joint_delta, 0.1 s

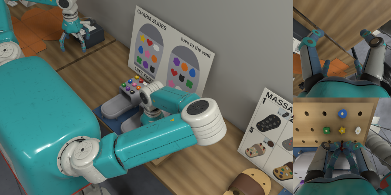R joints 111 59 -105 130 -81 62 129, 343 -172 54, 0 0 -100, -74 67 0, 12, tips 0 -13 123, 11 0 123, 0 13 124, -14 0 123. L joints 104 97 -87 128 -69 86 -36, 346 350 157, -1 0 -100, 6 -100 0, 109, tips 0 61 123, 61 0 123, 0 -61 123, -61 0 123. Torso joints 357. Base. Camera -151 -773 1075, 42 54 -73, 78 -62 -1

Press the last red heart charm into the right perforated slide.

R536505538472574541465488t500506497i492500496m500489495r509500496 L499500500499500500499499t500500500i500500500m500500500r500500500 B500500500
